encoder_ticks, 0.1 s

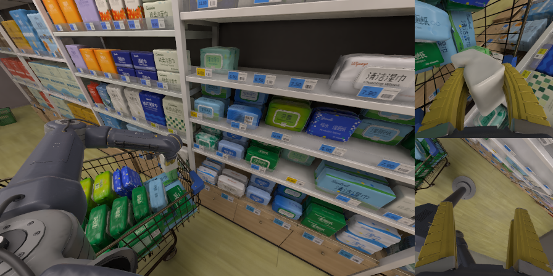R joints 152 26 -124 74 -89 135 143, 513 -228 1511, 0 0 -100, 42 -91 0, 110. L joints 78 65 -103 116 76 -108 65, 535 508 917, 30 52 -80, 39 70 60, 64. Camera 99 37 1500, 73 34 -60, 42 -91 0
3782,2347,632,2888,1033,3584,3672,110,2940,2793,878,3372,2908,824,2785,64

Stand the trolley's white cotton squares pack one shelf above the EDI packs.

3783,2346,632,2889,1033,3584,3673,110,2985,2807,895,3401,2978,765,2791,60
